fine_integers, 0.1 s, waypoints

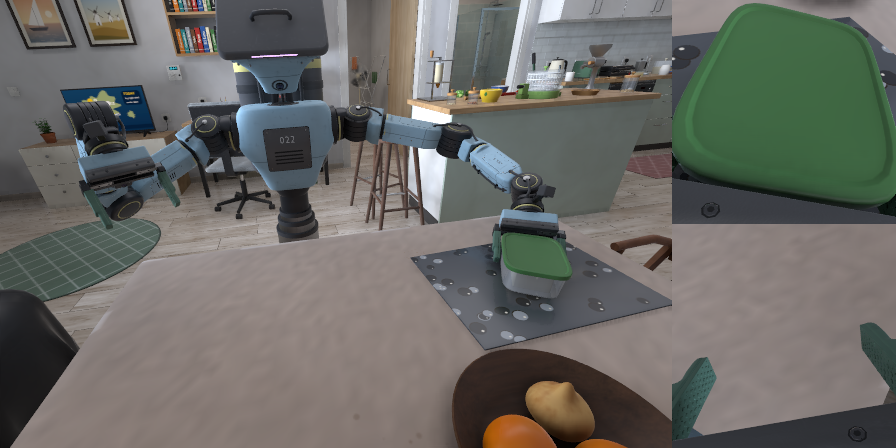R 480 -291 194, 52 41 -75, 61 -79 0, 110. L 590 485 26, 76 -47 -44, -53 -85 -2, 110. Camera 1068 -4 421, -88 13 -46, 17 98 -5
47972,-29066,19423,-25947,-8845,-9798,11000,58985,48507,2599,23522,-6929,14705,11000

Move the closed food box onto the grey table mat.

47935,-29082,19389,-25949,-8844,-9799,11000,56618,50043,2758,23498,-6893,14688,11000
